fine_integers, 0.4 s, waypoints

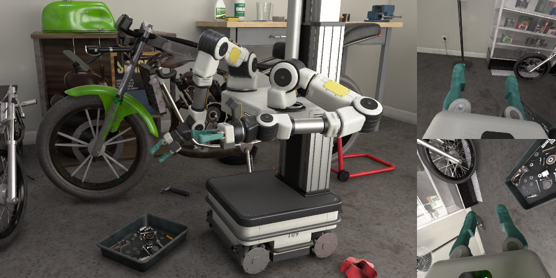R 440 -123 405, 77 -15 -62, -64 -7 -77, 34. L 427 337 605, 99 -10 -7, -11 -99 -12, 72. Camera 767 1321 910, -34 -90 -29, -94 35 1
43964,-12262,40476,-17369,17440,-9806,3427,42727,33723,60540,-22748,2471,-21333,7200

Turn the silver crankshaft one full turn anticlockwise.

40810,-15296,40451,-10740,20400,-9491,3426,42744,33704,60560,-22779,2673,-21423,7200
